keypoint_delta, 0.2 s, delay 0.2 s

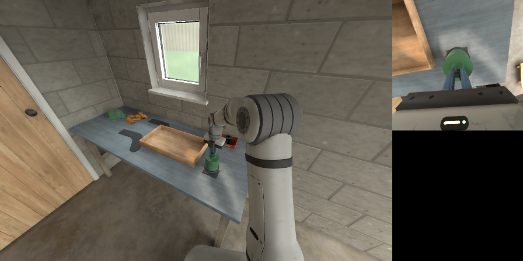R 99 550 552, 0 100 1, 83 1 -55, 13. Base. Camera 727, 0 58 82, 100 0 0

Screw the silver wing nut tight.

R501500500522500502474501498 B500500500
